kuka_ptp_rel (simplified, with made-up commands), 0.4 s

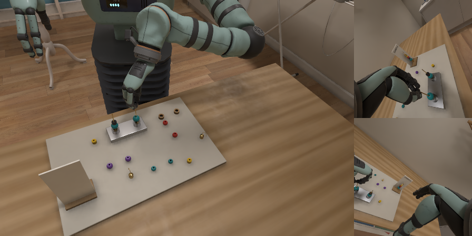R joints 106 78 -64 129 -130 105 -136, 435 -170 1135, 0 0 -100, 100 0 0, 81, tips 13 -10 103, 18 89 104, 3 90 105. L joints 72 38 -52 117 81 -103 85, 470 9 971, 0 0 -100, -86 50 0, 7, tips 13 -29 104, 20 -47 105, 5 -50 106. Torso joints 230. Camera 895 31 1401, -63 14 -76, 13 99 8

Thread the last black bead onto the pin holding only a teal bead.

L: PTP_REL {A1 -2.48, A2 -0.55, A3 -1.05, A4 -0.31, A5 -3.64, A6 1.92, A7 -1.30}
L: GRIP(0.0)
